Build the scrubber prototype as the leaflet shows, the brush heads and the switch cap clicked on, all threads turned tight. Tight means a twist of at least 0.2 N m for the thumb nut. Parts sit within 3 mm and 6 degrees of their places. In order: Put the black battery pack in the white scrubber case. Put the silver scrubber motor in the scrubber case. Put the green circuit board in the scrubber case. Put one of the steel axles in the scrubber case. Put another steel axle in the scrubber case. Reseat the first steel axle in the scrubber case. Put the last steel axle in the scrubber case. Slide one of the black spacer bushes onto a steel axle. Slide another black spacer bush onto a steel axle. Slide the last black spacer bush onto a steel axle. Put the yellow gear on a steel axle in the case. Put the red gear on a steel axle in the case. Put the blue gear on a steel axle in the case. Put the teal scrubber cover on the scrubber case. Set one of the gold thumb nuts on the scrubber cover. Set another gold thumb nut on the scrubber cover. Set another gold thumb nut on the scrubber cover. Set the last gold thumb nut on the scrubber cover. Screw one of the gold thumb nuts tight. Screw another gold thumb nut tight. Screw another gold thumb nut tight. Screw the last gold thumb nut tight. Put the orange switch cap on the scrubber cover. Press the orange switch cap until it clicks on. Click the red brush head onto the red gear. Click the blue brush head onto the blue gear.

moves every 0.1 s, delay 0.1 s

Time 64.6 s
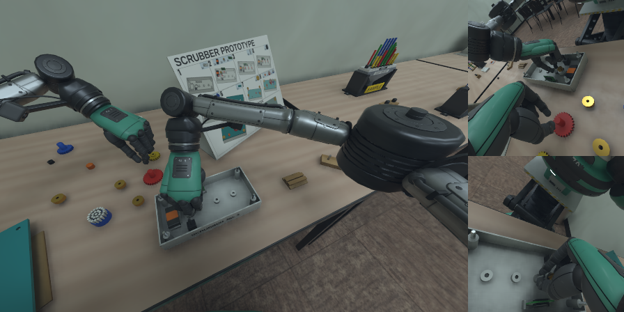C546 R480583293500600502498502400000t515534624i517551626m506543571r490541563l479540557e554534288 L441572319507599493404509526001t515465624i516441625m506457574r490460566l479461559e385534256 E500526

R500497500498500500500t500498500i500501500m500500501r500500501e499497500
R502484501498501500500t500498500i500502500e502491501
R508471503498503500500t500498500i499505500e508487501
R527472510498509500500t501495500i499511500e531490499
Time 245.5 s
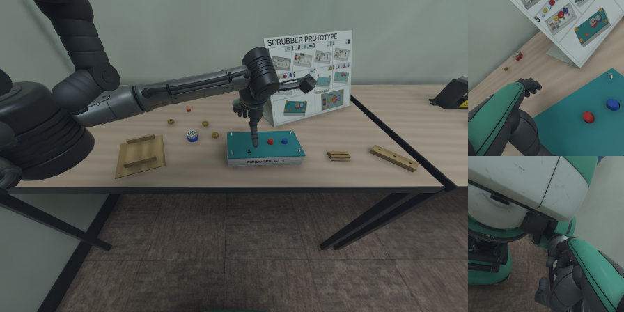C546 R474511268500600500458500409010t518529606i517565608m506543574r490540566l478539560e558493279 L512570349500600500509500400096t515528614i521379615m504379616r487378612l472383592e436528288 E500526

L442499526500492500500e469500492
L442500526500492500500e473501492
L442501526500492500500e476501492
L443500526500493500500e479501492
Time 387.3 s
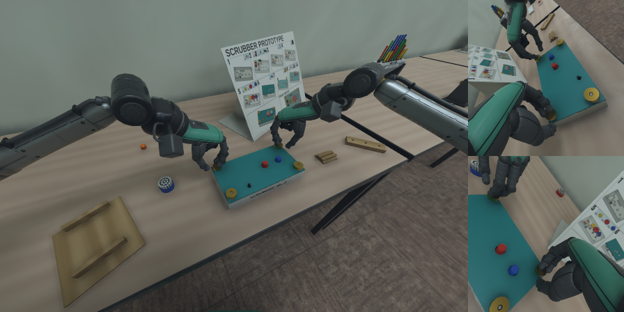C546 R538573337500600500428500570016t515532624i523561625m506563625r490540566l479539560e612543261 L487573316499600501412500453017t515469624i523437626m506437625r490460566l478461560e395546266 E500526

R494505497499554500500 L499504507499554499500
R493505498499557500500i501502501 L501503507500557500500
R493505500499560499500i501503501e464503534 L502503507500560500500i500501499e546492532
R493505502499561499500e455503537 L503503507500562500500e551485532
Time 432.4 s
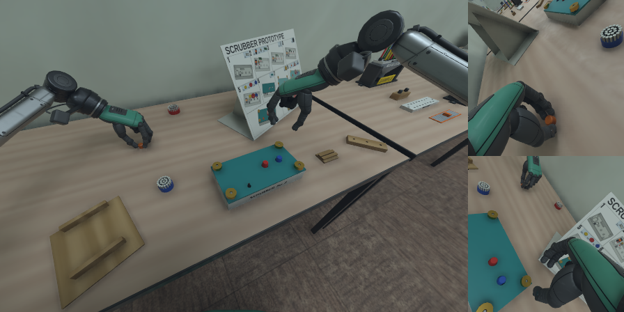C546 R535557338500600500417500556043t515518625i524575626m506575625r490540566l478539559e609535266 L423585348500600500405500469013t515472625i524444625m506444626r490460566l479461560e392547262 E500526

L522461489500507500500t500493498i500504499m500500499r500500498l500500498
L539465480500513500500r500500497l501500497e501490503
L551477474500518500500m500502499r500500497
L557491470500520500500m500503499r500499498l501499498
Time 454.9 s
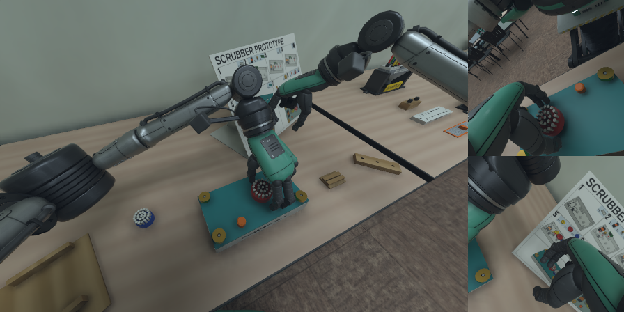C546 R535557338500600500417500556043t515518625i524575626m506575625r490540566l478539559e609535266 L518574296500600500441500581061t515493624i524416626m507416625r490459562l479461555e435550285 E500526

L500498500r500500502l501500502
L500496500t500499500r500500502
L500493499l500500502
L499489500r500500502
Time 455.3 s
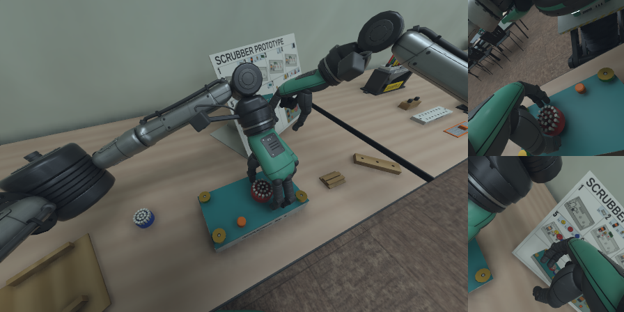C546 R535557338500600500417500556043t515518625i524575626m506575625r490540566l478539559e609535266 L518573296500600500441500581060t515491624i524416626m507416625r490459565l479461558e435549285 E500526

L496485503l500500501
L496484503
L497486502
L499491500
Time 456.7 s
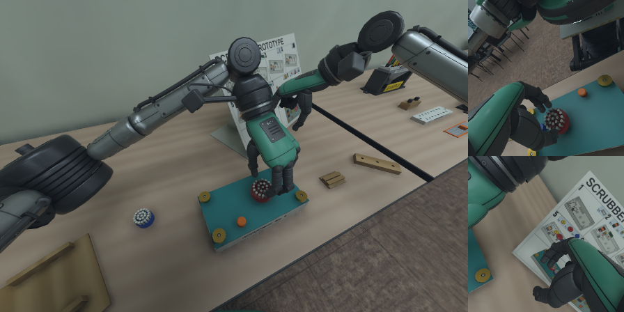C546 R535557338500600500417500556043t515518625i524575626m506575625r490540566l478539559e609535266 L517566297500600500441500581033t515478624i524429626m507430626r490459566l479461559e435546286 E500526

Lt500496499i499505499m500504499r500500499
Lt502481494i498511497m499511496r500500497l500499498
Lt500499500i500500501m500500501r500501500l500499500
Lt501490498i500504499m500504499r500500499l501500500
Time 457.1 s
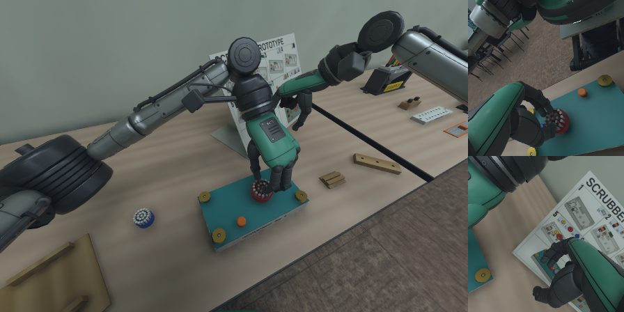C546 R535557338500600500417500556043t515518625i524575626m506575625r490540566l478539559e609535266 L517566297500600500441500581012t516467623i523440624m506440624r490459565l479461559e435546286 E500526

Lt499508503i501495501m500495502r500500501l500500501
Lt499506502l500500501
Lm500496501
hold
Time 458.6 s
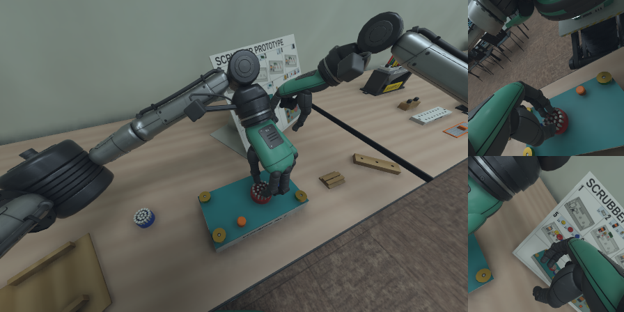C546 R535557338500600500417500556043t515518625i524575626m506575625r490540566l478539559e609535266 L517570297501600500441500581018t514471624i524438625m506438625r490460566l479461560e435548286 E500526

Li500498501
Lm500498502
L499514501t501497500i500497502m501497502
L499511501t502497500i501496502e498501499
L499507501m501496502
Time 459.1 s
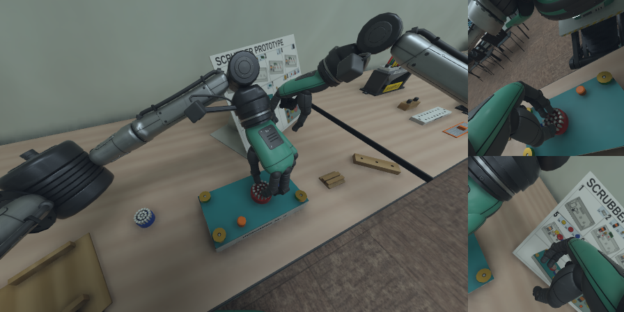C546 R535557338500600500417500556043t515518625i524575626m506575625r490540566l478539559e609535266 L517570297501600500441500581017t514471625i523439625m506438625r490460566l479461560e435549286 E500526

L500501501i501496501
L500494500
L500489500m500498501
L500486499t500501500i500501500m500500499
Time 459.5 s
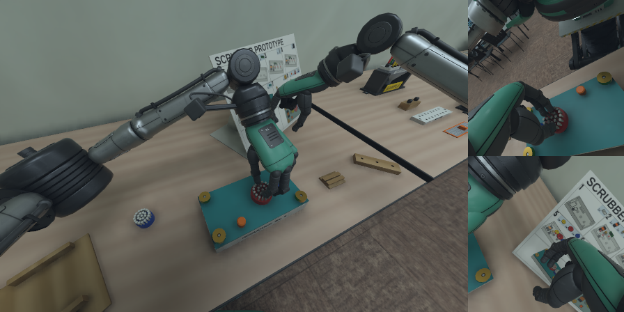C546 R535557338500600500417500556043t515518625i524575626m506575625r490540566l478539559e609535266 L517569297500600500441500581018t516468624i524435626m507435626r490460566l479461560e435547286 E500526

L500490499t499501500i499502499m499502499
hold
hold
hold
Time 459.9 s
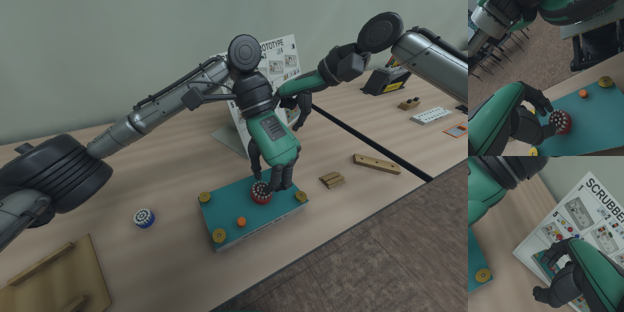C546 R535557338500600500417500556043t515518625i524575626m506575625r490540566l478539559e609535266 L517565297500600500441500581018t515469624i523437625m506436626r490460566l479461560e436546287 E500526

hold
R511506499 L487495498500501500500t500506500i500495500m500495500
R522513500 L473492495500502500500t500512500i500489500m500489500
R528516500 L456495492500504500500t500516500i500485500m500485500e464502492
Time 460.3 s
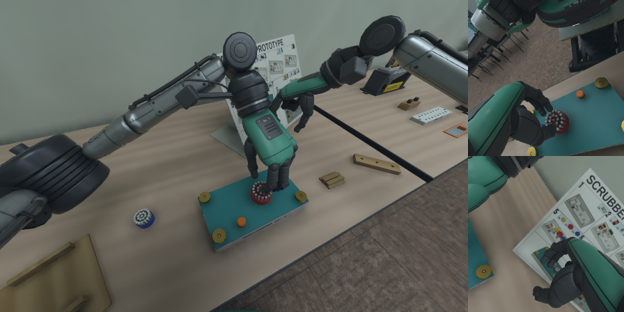C546 R538559338500600500417500556043t515518625i524575626m506575625r490540566l478539559e610535265 L514564297500600500442500581024t515472625i523434625m506434626r490460566l479461560e434546286 E500526

R527515499 L444500490500505500500t500517500i500483500m500483500e454502486
R521512499 L437503489499506500500t500513500i500487500m500487500e447496480
R514508500 L436503489499506501500e448494476
R508505500 L436503489500506501500e450492472
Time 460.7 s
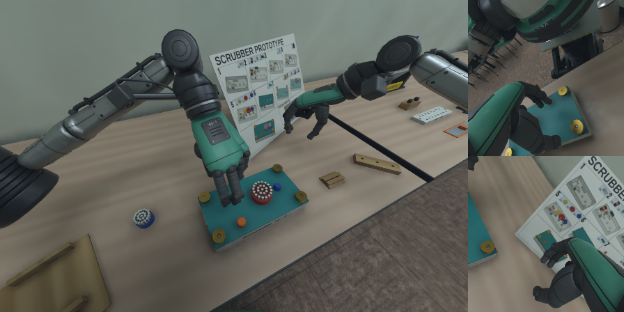C546 R548565338500600500417500556043t515518625i524575626m506575625r490540566l478539559e615537259 L491564293501600500448500586061t515491625i523414625m506414626r490460566l479461560e416546281 E500526

R505504500 L437504489499506500500e451489468
R503501500 L437504489499506500500e455490464
L439508489499506501500e462495463
L450519491500505501500
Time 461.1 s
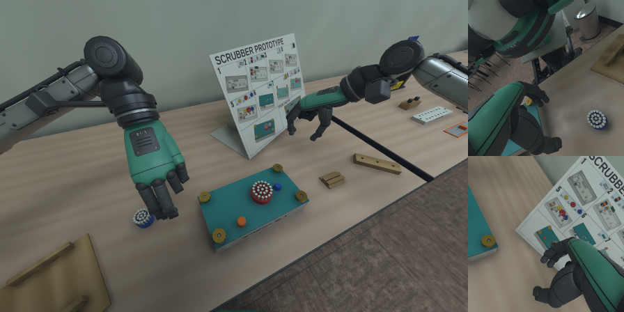C546 R550566338500600500417500556043t515518625i524575626m506575625r490540566l478539559e616538257 L464566288501600501455500590065t515493625i523413625m506413626r490460566l479461560e395542267 E500526

L463529493
L479528496499502500500
L492521499
L498513500
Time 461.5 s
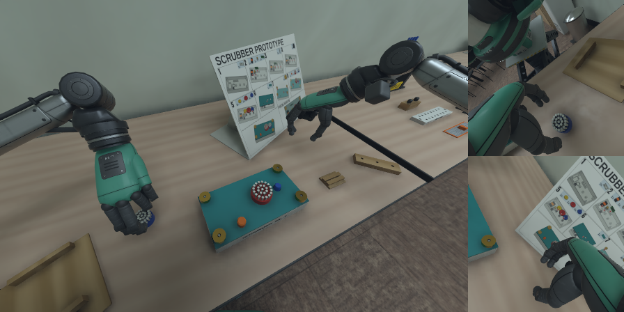C546 R550566338500600500417500556043t515518625i524575626m506575625r490540566l478539559e616538258 L451576286501600500459500591065t515493625i523413625m506413626r490460566l479461560e386543255 E500526

L500508500500500501500
hold
hold
L500500500
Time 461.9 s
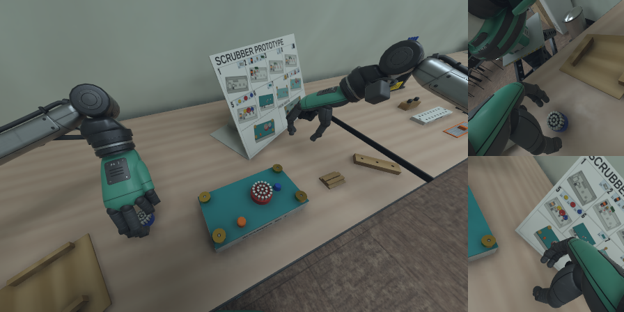C546 R550566338500600500417500556043t515518625i524575626m506575625r490540566l478539559e616538258 L451579286500600500459500591065t515493625i523413625m506413626r490460566l479461560e385544255 E500526

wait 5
R499499499
hold
hold
R500500500
L500501499t500497500i500503500m500503500
L499507499t500495500i500505500m500505500
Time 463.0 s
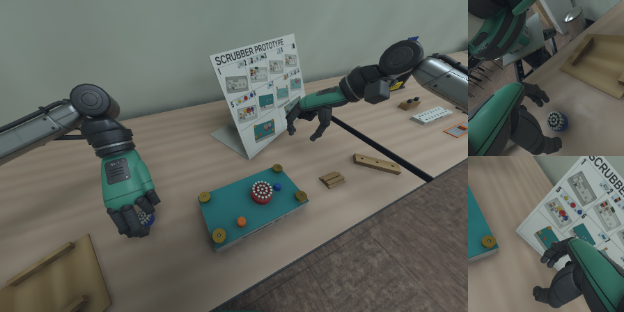C546 R550566338500600500417500556043t515518625i524575626m506575625r490540566l478539559e616538258 L451579286500600500459500591065t515493625i523413625m506413626r490460566l479461560e385544255 E500526

L498513500i500505500m500505500
L498515500t500496500i500505500m500505500
L499513500t500496500i500505500m500505500
L500509500t500496500i500505500m500505500
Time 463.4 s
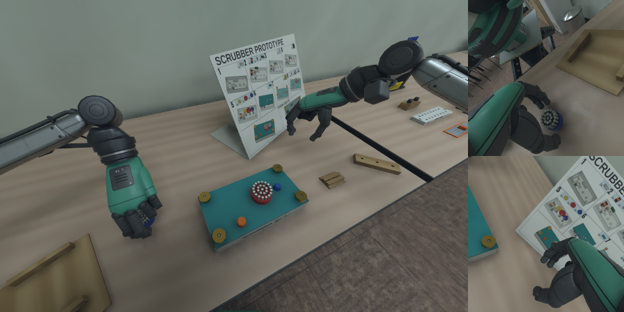C546 R550566338500600500417500556043t515518625i524575626m506575625r490540566l478539559e616538258 L450584286500600500459500591053t515488625i523420625m506420626r490460566l479461560e385545254 E500526

L500504500t500496500i500505500m500506500
Lt500496500i500505500m500506500
Lt500496500i500505500m500506500
Lt500496500i500505500m500506500
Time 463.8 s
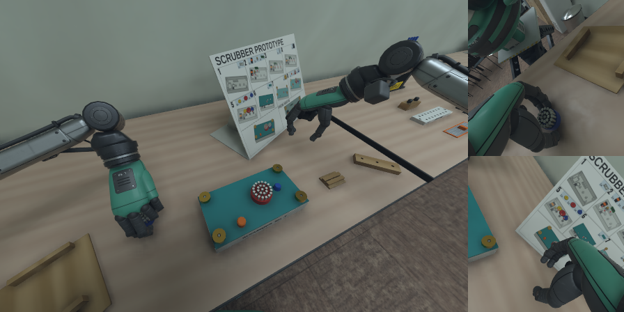C546 R550566338500600500417500556043t515518625i524575626m506575625r490540566l478539559e616538258 L450586286500600500459500591041t515483625i523426625m506427626r490460566l479461560e385546253 E500526

Lt500495500i500505500m500506500
Lt500495500i500505500m500506500
L500500500t499500500i500505500m500501500
Lt500495499i500501500m500502499
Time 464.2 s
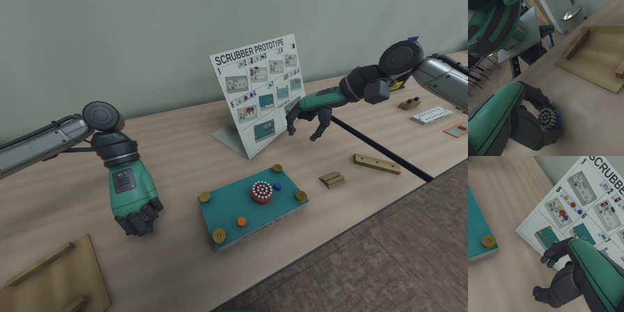C546 R550566338500600500417500556043t515518625i524575626m506575625r490540566l478539559e616538258 L450586286500600500459500591033t515480625i523432626m506433626r490460566l479461560e385546253 E500526

Lt501488498i500503499m500505498r500500498l500500498
Lt502481496i499506498m500508497r500500497l501500497
Lt502481496i499508498m500509497
Li499509498m500511497r500500497l501499497
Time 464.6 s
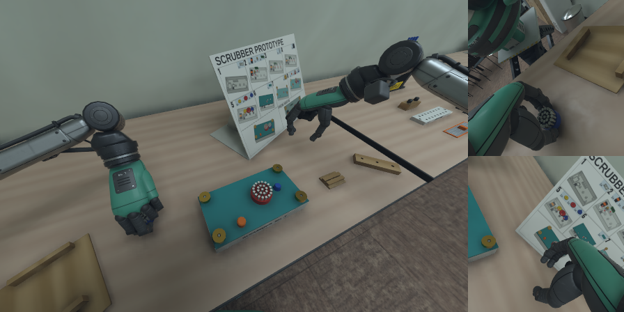C546 R550566338500600500417500556043t515518625i524575626m506575625r490540566l478539559e616538258 L450586286500600500459500591030t515477624i524432625m506433626r490460563l479461557e385546253 E500526

L500500500i499510498m500511496r500500497
Ll500500498
Lt501482496r500500497l500500498
L500491500
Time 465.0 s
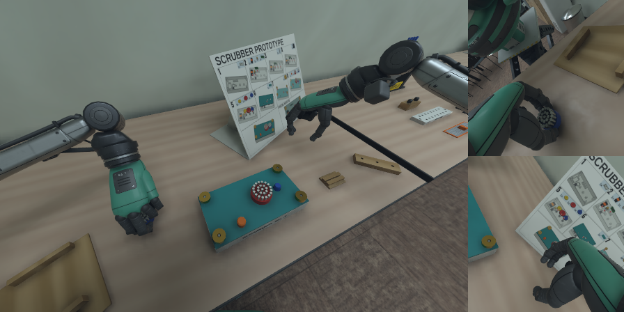C546 R550566338500600500417500556043t515518625i524575626m506575625r490540566l478539559e616538258 L450586286500600500459500591029t515478624i524433626m506434626r491460560l479460555e385546253 E500526

L501475500r500499497l500499498
L509460502e505488512
L524452505
L540459508t502482496m500509497r499499499l500499499e526490536
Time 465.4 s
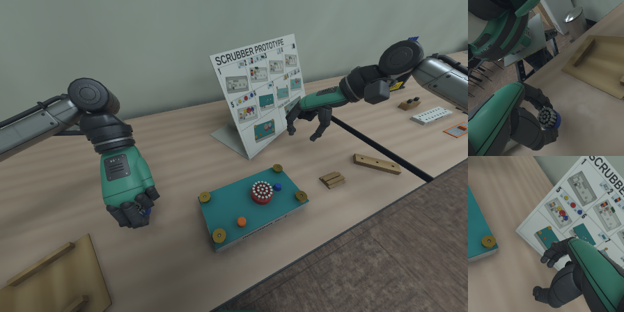C546 R550566338500600500417500556043t515518625i524575626m506575625r490540566l478539559e616538258 L453575287500600500459500591029t515478624i524433626m506434626r491459557l479459552e386544256 E500526

L555477511e534490541
L564492513e542493542
L567499513r500499499l500500499e548497539
L567500513e552499534
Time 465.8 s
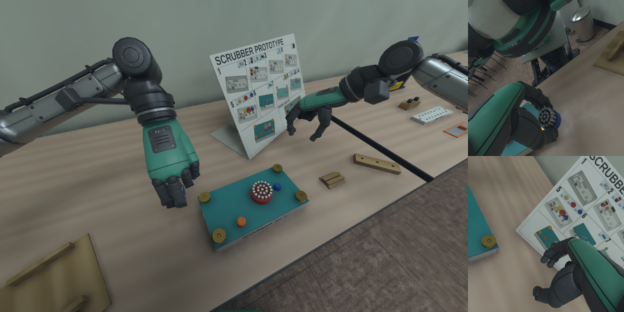C546 R550566338500600500417500556043t515518625i524575626m506575625r490540566l478539559e616538258 L476566291500600500460500591029t515478624i524433626m507434626r490458556l478458551e400540272 E500526

L566500514e555498530
L567500514e558496525
L567501514e560495520
L565501513e560493514
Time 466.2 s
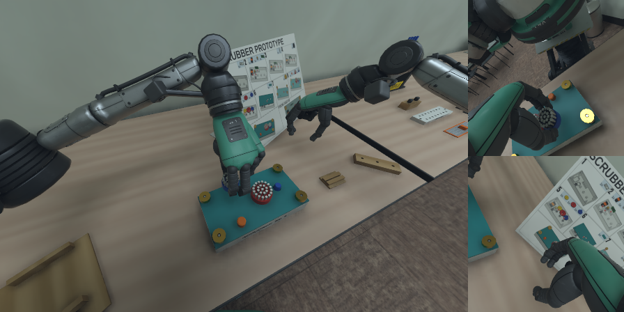C546 R550566338500600500417500556043t515518625i524575626m506575625r490540566l478539559e616538258 L504565297499600499460501591029t515478624i524433626m507434626r490458556l478458551e423539285 E500526

L560503512e557493508
L547506510
L528512506
L512515503
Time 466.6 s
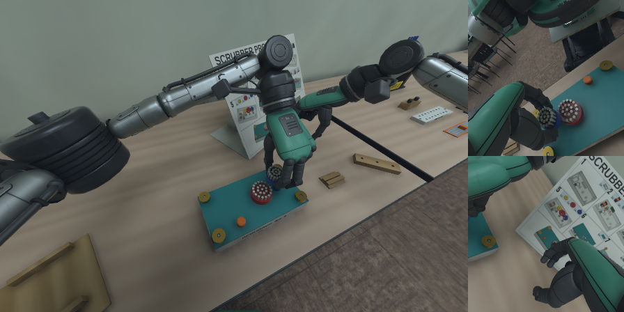C546 R550566338500600500417500556043t515518625i524575626m506575625r490540566l478539559e615538258 L526567301499600499460501591029t515478624i524433626m507434626r490458556l478458551e447536289 E500526

L503512501
L500506501
L500503500
hold
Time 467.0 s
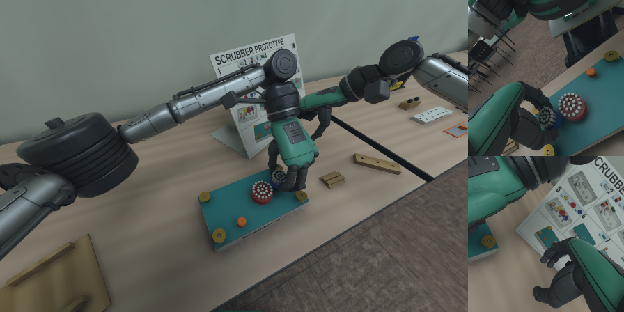C546 R550566338500600500417500556043t515518625i524575626m506575625r490540566l478539559e616538258 L528571302500600500460500591029t515478624i524433626m507434626r490458556l478458551e450538288 E500526

hold
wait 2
L500500498
L501501498498500499500
L501502498497500499500t503482495r500499500
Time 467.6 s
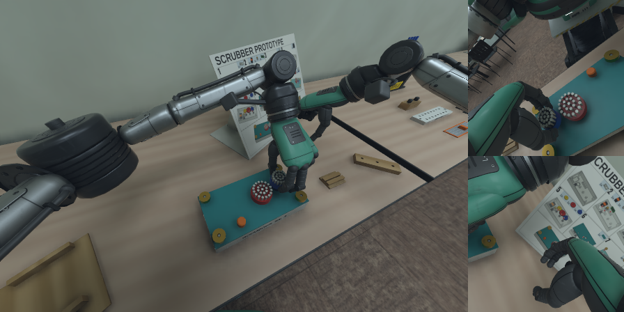C546 R550566338500600500417500556043t515518625i524575626m506575625r490540566l478539559e616538258 L528572302500600500459500591029t515478624i524433626m507434626r490458556l478458551e449538288 E500526

L501501499497500499500
L500501500497500499500
L500500500497500499500
hold
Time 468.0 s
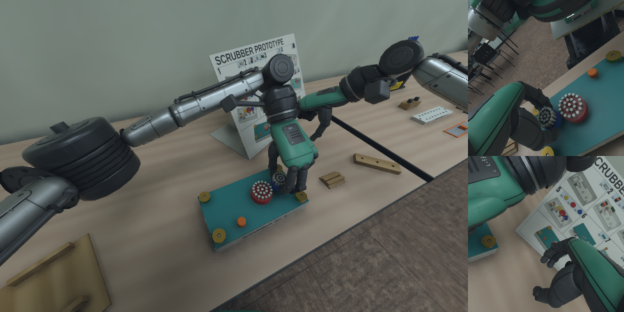C546 R550566338500600500417500556043t515518625i524575626m506575625r490540566l478539559e616538258 L528572301502600495459505591029t517477624i524433626m507434626r490457556l478458551e450539288 E500526

hold
L500501499
L500502499
L500502500
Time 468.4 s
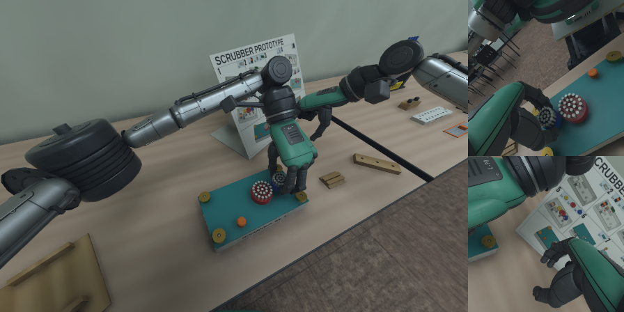C546 R550566338500600500417500556043t515518625i524575626m506575625r490540566l478539559e616538258 L528573301502600494460507591029t517477624i524433626m507434626r490457556l478458551e450540288 E500526

L500502500
L500502500
L500502500
Lt501483496i498510497
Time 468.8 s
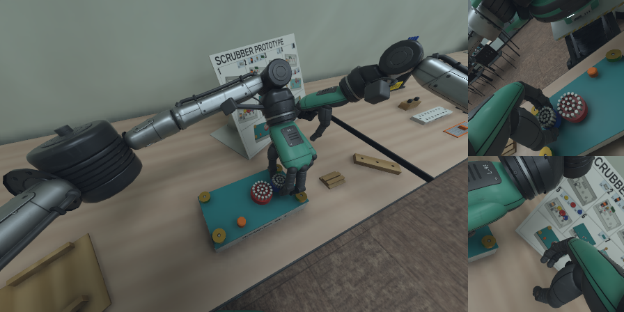C546 R550566338500600500417500556043t515518625i524575626m506575625r490540566l478539559e616538258 L528574301502600494460507591029t517477624i524432626m507434626r490457556l478458551e450540288 E500526

L500502500
hold
hold
hold
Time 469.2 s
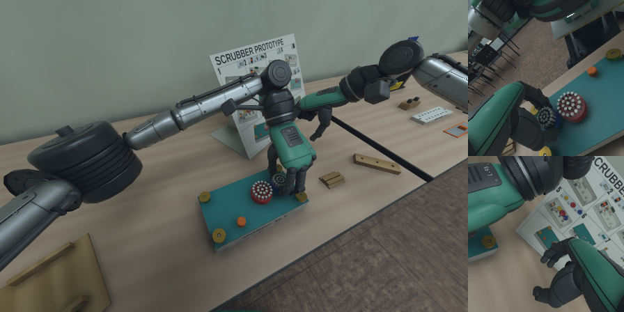C546 R550566338500600500417500556043t515518625i524575626m506575625r490540566l478539559e616538258 L528574301502600494460507591029t517477624i523433625m507434626r490457556l478458551e450541288 E500526

L500500499501500500500t500491499i499505499m500505499
Lt500501500i500501500m500501500
L500500500502500501500i500499500m500499500
L500499500502500501500t500501500i500498500m500498500
L500495500502500501500t500501500i500497500m500497500
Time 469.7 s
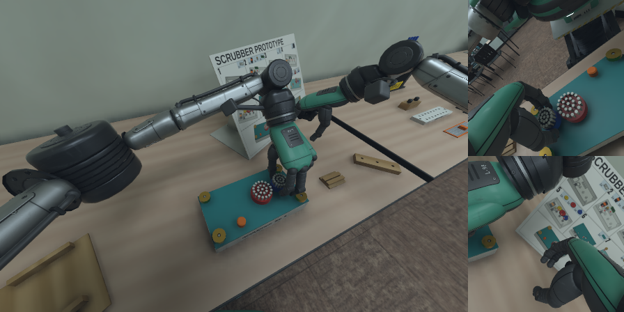C546 R550566338500600500417500556043t515518625i524575626m506575625r490540566l478539559e616538258 L528574301502600495460505591032t516480624i524432626m507433626r490457556l478458551e450540288 E500526

L499491500t500502500i500497500m500497500
L499487500502500500500t500507500i500491500m500490500r500502503l500501503
L498485500502500501500t499506500m500491499r500503504
L498486501502500501500t499503500i500495500r500502507l501502506
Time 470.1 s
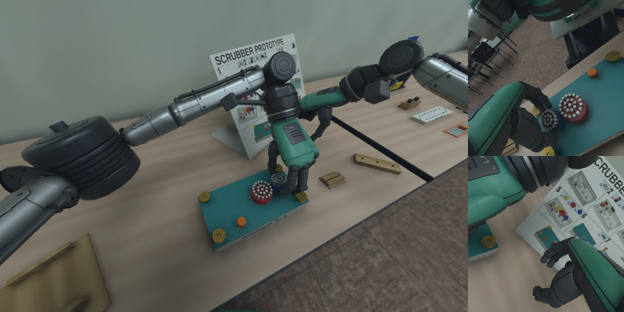C546 R550566338500600500417500556043t515518625i524575626m506575625r490540566l478539559e616538258 L528571301501600498459502591040t516482624i524427626m507427626r490457557l478459551e450539288 E500526

L499488500t499500500e499490501
L500493500501500500500r500501503l500500503
Lr500500502l500500502
Lt500499500r500500502
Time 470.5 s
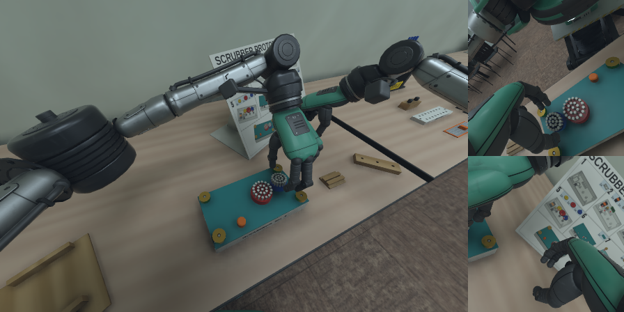C546 R550566338500600500417500556043t515518625i524575626m506575625r490540566l478539559e616538258 L528566302500600500459500591049t515485624i524422626m507421625r490460563l478460557e450535289 E500526

Lr500500502
Lt500497500i500503500m500503500l501500501
Lt500492500i500509500m500508500
Lt500488500i500513500m500512500
Lt500489500i500513500m500512500
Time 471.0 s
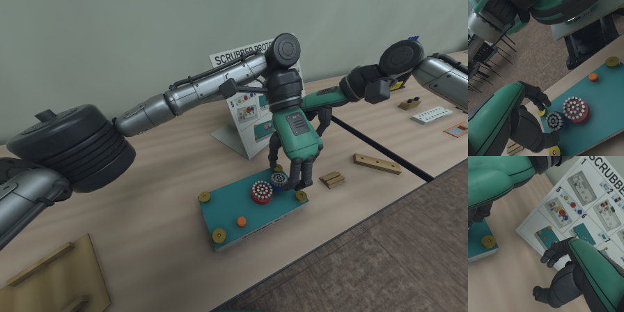C546 R550566338500600500417500556043t515518625i524575626m506575625r490540566l478539559e616538258 L528566302500600500459500591042t515482624i524425626m507425625r490460566l479461559e450535289 E500526

Lt500490500i500507500m500511500
Lt500497500i500506500m500505500
Lt500496500m500504500
Lt499500500m500501500
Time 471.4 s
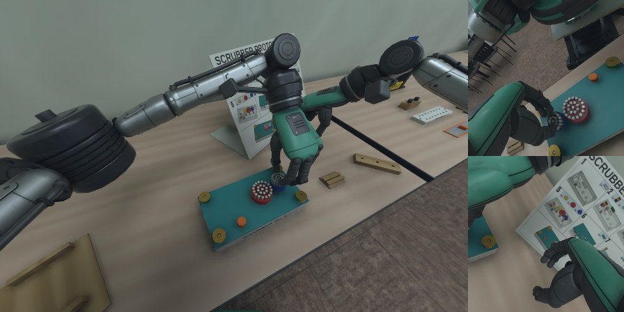C546 R550566338500600500417500556043t515518625i524575626m506575625r490540566l478539559e616538258 L528566302500600500459500591016t515470625i524438626m507438625r490460566l479461559e450535289 E500526

Lt500490497i499506498m499506498r500500499l500500499
Lt500498500i500500499m500501500r500500501l500500501
Lt501493498i500502499m500503499r500499500l500501500
Lt501488496i499505498m500505498r500500497l500500498
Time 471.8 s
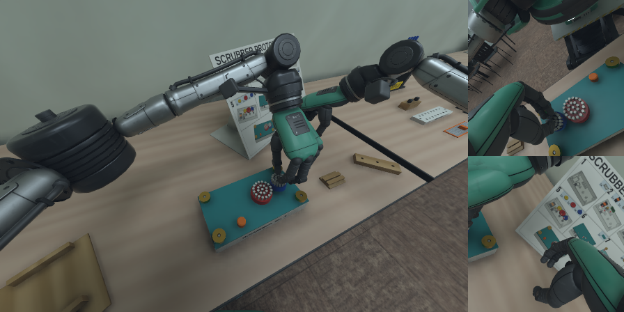C546 R550566338500600500417500556043t515518625i524575626m506575625r490540566l478539559e616538258 L528566302500600500459500591006t515464623i523443625m506442624r490460566l479461559e450535289 E500526

L499500499t500502501i500498501m500498501r499500500l500500501
Lr500500501l500500501
L500500500
hold
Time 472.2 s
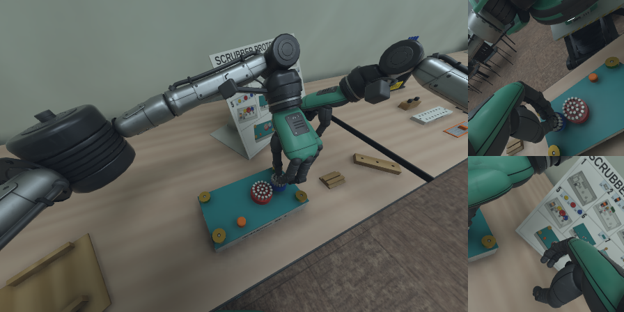C546 R550566338500600500417500556043t515518625i524575626m506575625r490540566l478539559e616538258 L528566302500600500459500591006t515463624i523442625m506442625r490460566l479461559e449535289 E500526

L500501500
L500504499
L500509499
L500511500
